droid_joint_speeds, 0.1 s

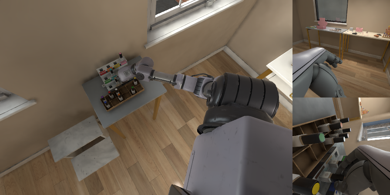R joints -8 34 95 50 -36 -76, 493 -455 879, 53 -37 -76, 56 83 -1, 14, tips 14 33 124, 22 62 126, 5 61 126, -12 42 56, -28 39 51. L joints 4 5 105 -40 -75 103, 514 413 1033, 63 9 -77, 4 -100 -9, 96, tips 15 12 123, 26 -105 124, 5 -106 125, -16 -106 122, -40 -102 103. Torso joints 645. Base. Camera 181 -55 1654, 14 -37 -92, -94 -35 0

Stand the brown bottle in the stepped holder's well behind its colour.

[-0.12, 0.16, 0.38, -0.21, -0.11, 0.45, 0.75, 0.010, -0.040, -0.001, 0.010, 0.033, 0.000, 0.000, 0.044, 0.000, 0.000, -0.005, 0.030, 0.001, -0.005, 0.030, 0.00, 0.01, 0.00, 0.01, 0.00, 0.00, 0.00, 0.000, 0.000, 0.000, 0.000, 0.000, 0.000, 0.000, 0.000, 0.000, 0.000, 0.000, 0.000, 0.000, 0.000, 0.000, 0.000, 0.000, 0.000, 0.00]
